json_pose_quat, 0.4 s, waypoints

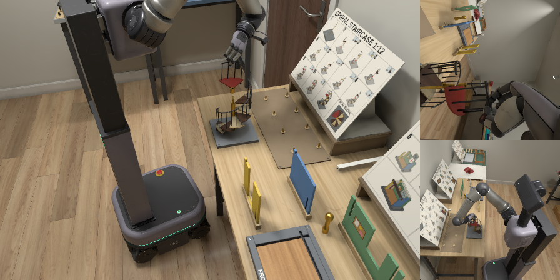R 301 -252 255, -61 9 -79, -49 -83 28, 0, tips 15 31 90, 17 43 92, 5 37 56, -9 35 50. Base. Camera -174 -1185 856, 29 69 -67, 90 -43 -5
{"arm": {"position": [0.301, -0.252, 0.255], "rotation": [0.052, 0.901, -0.288, -0.321], "gripper": 0.000, "thumb": [0.015, 0.031, 0.090], "index": [0.017, 0.043, 0.092], "middle": [0.005, 0.037, 0.056], "ring": [-0.009, 0.035, 0.050]}, "base": [0.000, 0.000, 0.000]}

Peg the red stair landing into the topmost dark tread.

{"arm": {"position": [0.301, -0.252, 0.247], "rotation": [0.051, 0.902, -0.287, -0.319], "thumb": [0.016, 0.033, 0.089], "index": [0.017, 0.039, 0.090]}}
